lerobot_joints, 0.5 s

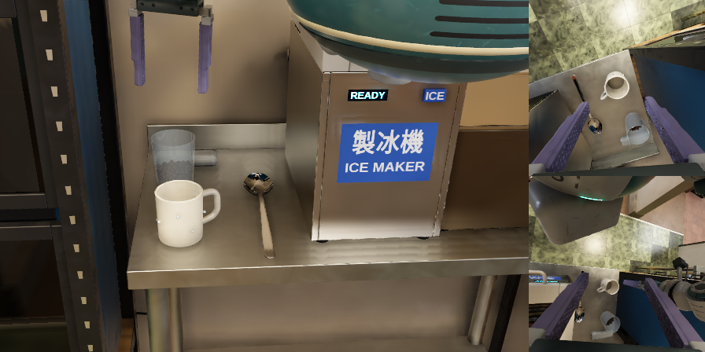R joints 88 0 -48 78 -75 110 -97, 256 69 491, -34 40 -85, 0 91 42, 80. L joints 72 68 -74 123 80 -94 41, 290 255 289, 4 5 -100, 23 97 5, 80. Torso joints 716. Camera -544 209 560, 89 -10 -45, -10 -100 2
{"right_j1.pos": 88.3, "right_j2.pos": -0.1, "right_j3.pos": -48.1, "right_j4.pos": 78.5, "right_j5.pos": -74.6, "right_j6.pos": 109.7, "right_j7.pos": -96.7, "right_grip.pos": 100, "left_j1.pos": 71.7, "left_j2.pos": 67.5, "left_j3.pos": -73.7, "left_j4.pos": 123.4, "left_j5.pos": 80.3, "left_j6.pos": -93.9, "left_j7.pos": 41.3, "left_grip.pos": 100, "t1.pos": 716.2}

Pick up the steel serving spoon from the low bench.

{"right_j1.pos": 88.4, "right_j2.pos": -0.1, "right_j3.pos": -48.0, "right_j4.pos": 78.4, "right_j5.pos": -74.5, "right_j6.pos": 109.7, "right_j7.pos": -96.7, "right_grip.pos": 100, "left_j1.pos": 63.3, "left_j2.pos": 61.6, "left_j3.pos": -77.3, "left_j4.pos": 123.7, "left_j5.pos": 58.9, "left_j6.pos": -89.6, "left_j7.pos": 6.4, "left_grip.pos": 100, "t1.pos": 715.7}
